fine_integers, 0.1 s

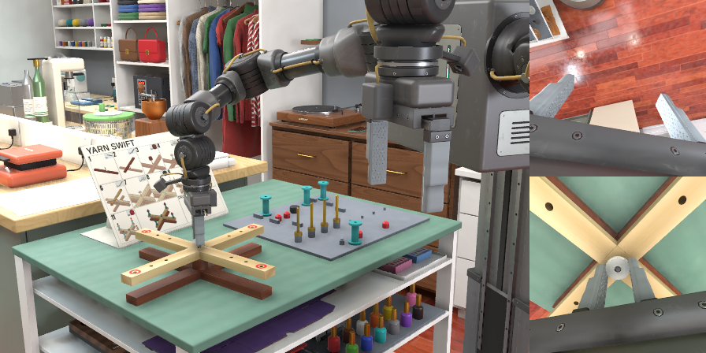R 473 -416 96, 0 0 -100, -2 -100 0, 29. L 401 410 421, 0 0 -100, 0 100 0, 110. Base. Camera 744 1009 600, -29 -93 -24, -95 30 -1
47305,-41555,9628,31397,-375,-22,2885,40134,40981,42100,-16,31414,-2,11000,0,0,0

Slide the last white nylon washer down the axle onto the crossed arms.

47228,-41604,9164,31398,-379,-17,0,40115,40966,42111,-20,31406,-1,11000,12,-5,2
